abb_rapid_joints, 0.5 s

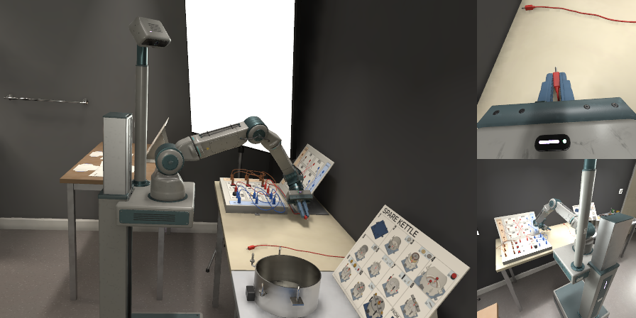R joints -9 65 20 77 -74 79 -37, 667 36 52, 15 -79 -60, -99 -17 -2, 11. Torso joints 559. Base. Camera 170 -1601 683, 11 97 -23, 99 -9 7
MoveAbsJ [-8.5,64.9,19.6,76.6,-73.5,78.7,-36.9], vmax, fine, tool0;
g_MoveTo 10.8;
Set_torso [559.0];
Set_base [0.0,0.0,0.0];

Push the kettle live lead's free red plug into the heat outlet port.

MoveAbsJ [-7.2,53.6,24.3,78.4,-59.6,78.3,-16.4], vmax, fine, tool0;
g_MoveTo 0.0;
